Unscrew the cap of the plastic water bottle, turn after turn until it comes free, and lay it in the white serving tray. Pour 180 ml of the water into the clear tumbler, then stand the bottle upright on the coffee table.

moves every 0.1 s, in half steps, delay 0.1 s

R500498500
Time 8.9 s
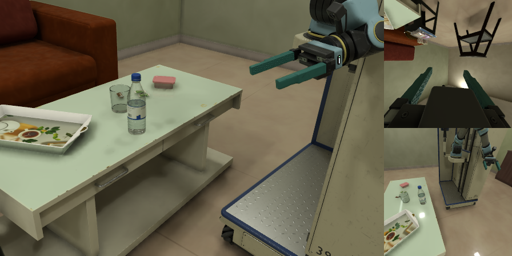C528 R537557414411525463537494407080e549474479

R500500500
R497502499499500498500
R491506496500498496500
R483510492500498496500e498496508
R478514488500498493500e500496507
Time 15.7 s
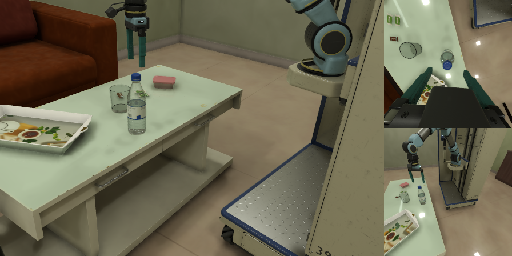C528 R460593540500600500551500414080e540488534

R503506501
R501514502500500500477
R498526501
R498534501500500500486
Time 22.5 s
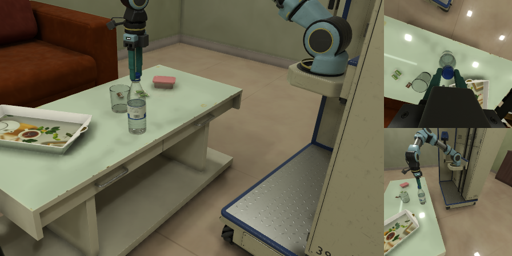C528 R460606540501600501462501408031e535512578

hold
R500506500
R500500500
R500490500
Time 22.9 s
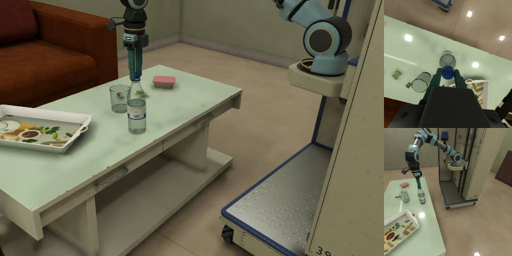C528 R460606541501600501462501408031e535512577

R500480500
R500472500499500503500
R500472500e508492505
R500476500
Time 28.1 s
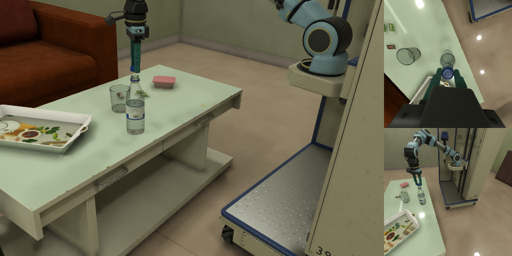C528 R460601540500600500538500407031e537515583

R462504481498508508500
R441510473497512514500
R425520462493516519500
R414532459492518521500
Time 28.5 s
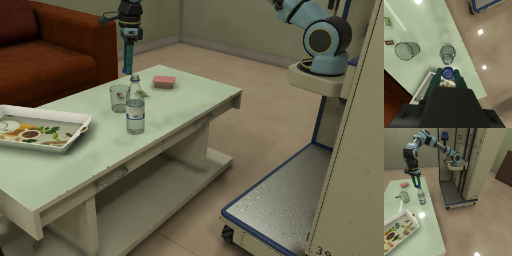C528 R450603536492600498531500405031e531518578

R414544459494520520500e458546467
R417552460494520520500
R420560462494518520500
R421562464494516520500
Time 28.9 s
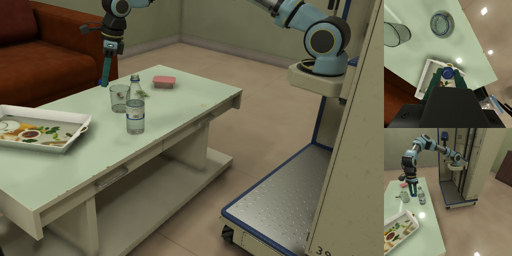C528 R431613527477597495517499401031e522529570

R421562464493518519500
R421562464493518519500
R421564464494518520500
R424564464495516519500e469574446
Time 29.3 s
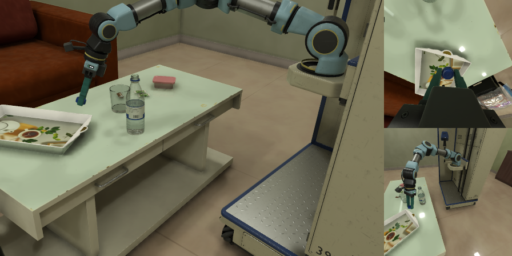C528 R412629519462592494503495400031e514542558

R431564467496516517500e474576443
R442566475495514515500
R461564482496508512500
R478562490498504508500
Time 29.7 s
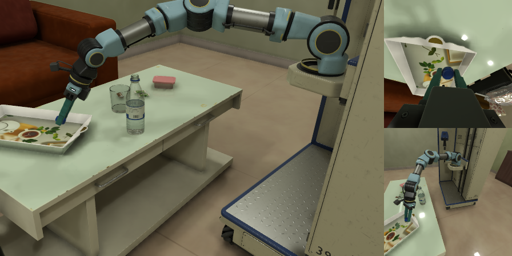C528 R400643513453588496494492401031e509558547

R491554496
R499542498
R501528502
R500518500
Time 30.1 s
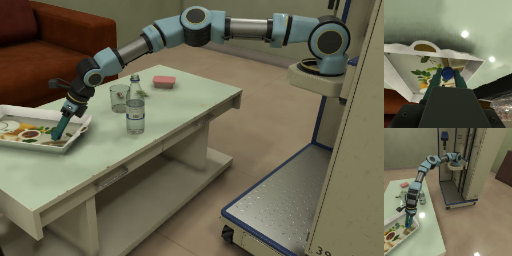C528 R398653513451587496494492401031e508565544

R500510500
R502504499
hold
hold
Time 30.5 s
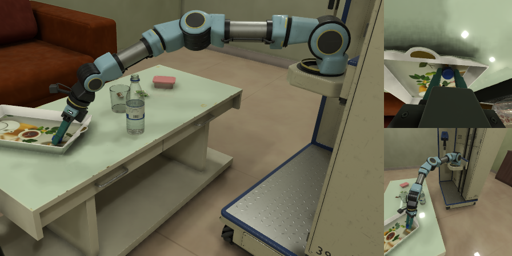C528 R398655513451587496494492401031e508566544

hold
R500500500
R500502500
R502504499
R502506499
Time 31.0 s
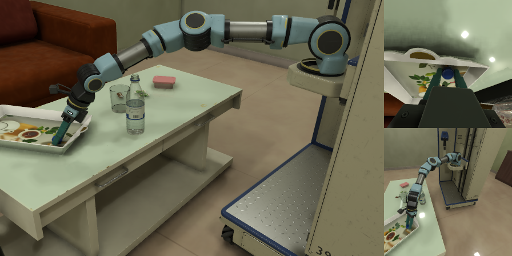C528 R398655513451587496494492401031e508567543

R500498500
hold
hold
hold
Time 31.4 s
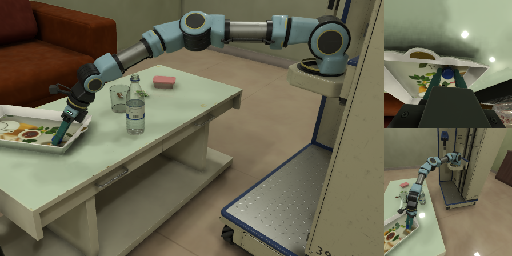C528 R398655513451587496494492401031e508567543

hold
hold
R503498501500500500516
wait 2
R500498500
R500496500
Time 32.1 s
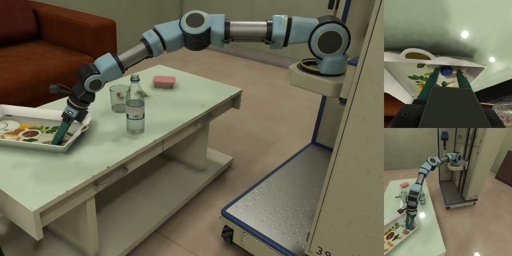C528 R398655513451587496494492401047e508566543

R500486500
R502472499
R502452499500502500500
R503440501497504499504
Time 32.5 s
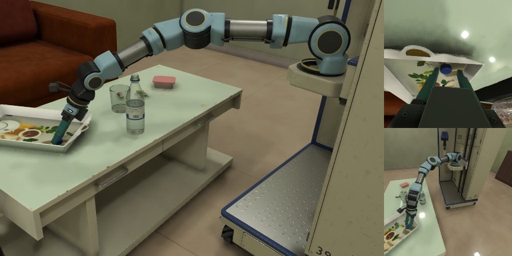C528 R399652513451587496493492401047e508562544

R506440499493508497500
R513446499488516496510
R520456495482522494500
R523462495478526495508
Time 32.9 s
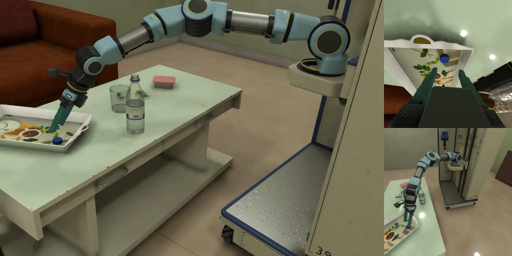C528 R401639512453588494482484403058e510552548

R524468493478528495500
R523468495478528495508e510472527
R524468493477528493500
R525468494477530493505
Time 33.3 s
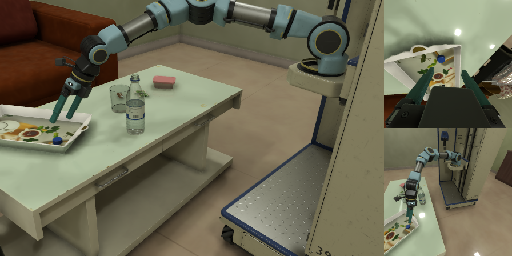C528 R405633511454588490463470412074e512545554

R528470492478530495500
R532476495478530495500
R536480494478530495500
R540484496478530495500
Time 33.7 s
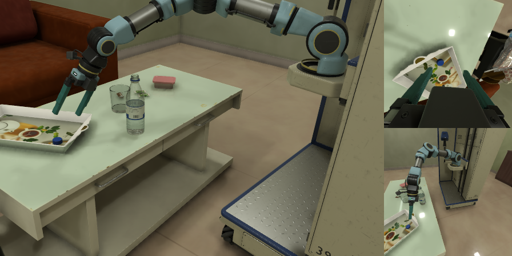C528 R413627509454588484441457432079e515536558

R542486495481530495500
R544486494481532495500e520452509
R545486496481532495500e520452506
R545488496481532495500
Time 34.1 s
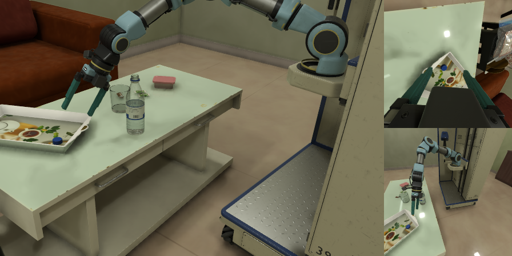C528 R422624508452586482426450455079e519525560

R544488494480532494500
R544488494480532494500
R545488496481532495500
R544486494481532495500
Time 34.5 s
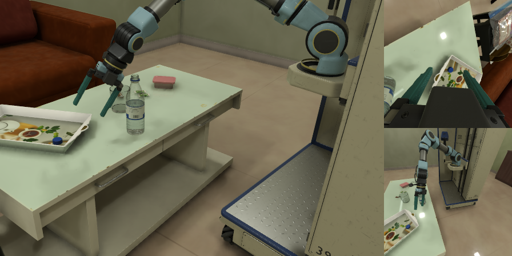C528 R431622507450585481417447482079e524513556

R543488497481532495500
R545490496481532495500
R544490494481532493500
R545490496481532493500
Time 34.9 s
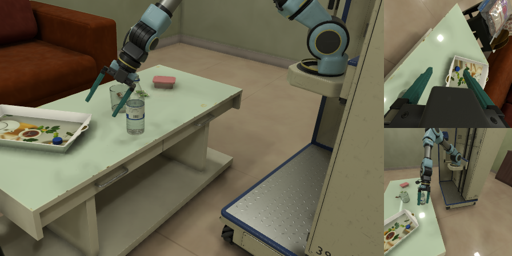C528 R439620506448583481415448506079e529501545

R546492498482532494500
R545488496481532495500
R539486499481532495500
R539486502483532496500
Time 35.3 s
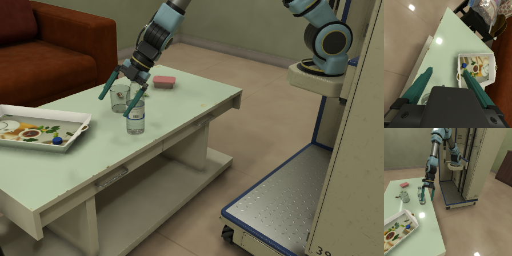C528 R449617505446582481419455537079e536492524

R541488498483532496500
R543488497481532495500
R544490499481532495500
R543488497481532495500
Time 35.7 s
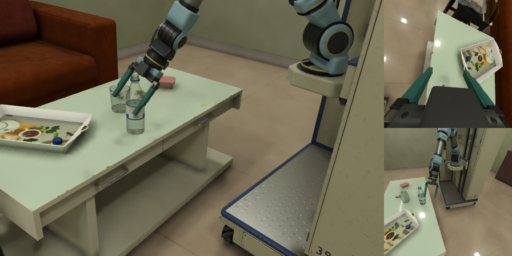C528 R458614505444581482430465562079e543487516

R543488497481532495500
R541486498481532495500
R542488495482532497500
R543488497483532496500
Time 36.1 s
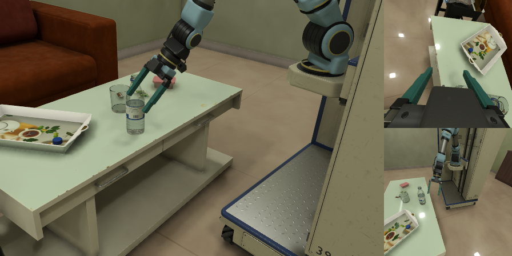C528 R467612504442580484447477581079e549483512

R542488500481532495500
R537490507482532497500
R529498520482530502500
R515508540485530507500
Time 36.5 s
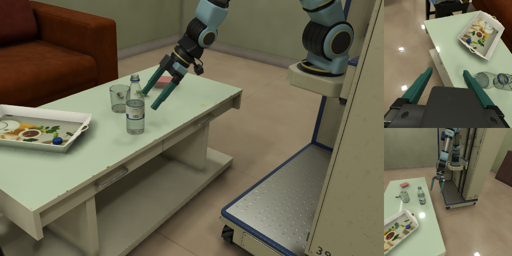C528 R475610504440579486465489593079e554480511

R499520567488530515500
R487526583491528520500
R482530593492528521500
R480530594493528523500
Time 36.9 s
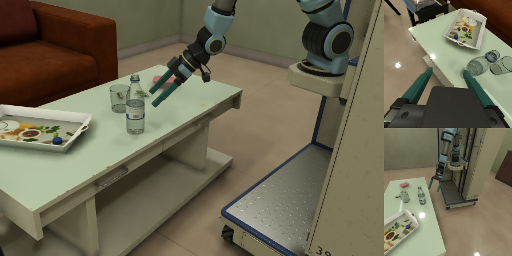C528 R474615520429570494487495599079e545487511

R483528590492526521500e435558509
R484522578493522519500e445552513
R490516553497516514500e462538514
R496508531498510508500e477524509
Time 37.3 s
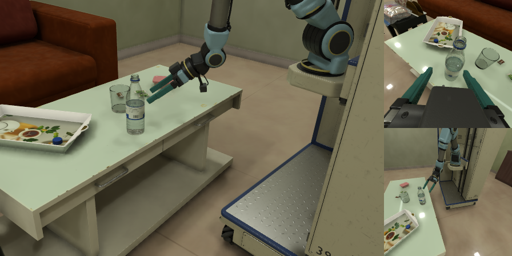C528 R470621539419558505506500600079e533497514

R498502513
hold
R500500500
hold
hold
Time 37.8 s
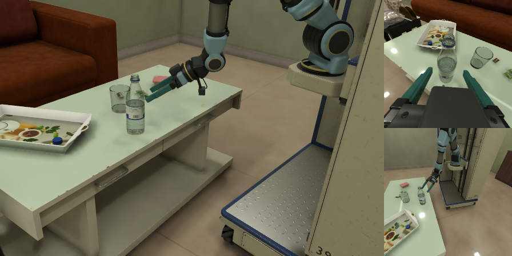C528 R470622540418557506508501600079e532499514

R493508500
R484520501
R472532501
R464540499
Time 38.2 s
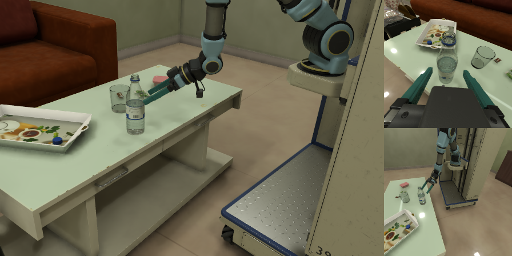C528 R465627540418557506508501600079e528503514

R462542500
R465536500500500500497
R466532502
R469532503
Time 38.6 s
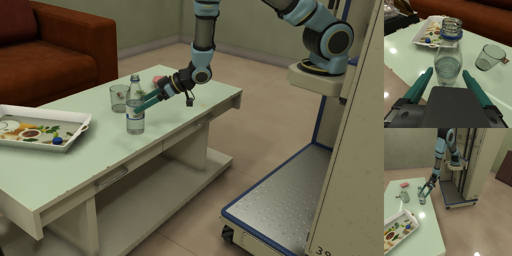C528 R457635541418557506508500600076e522512514

R476524503
R485514502
R493506500
hold
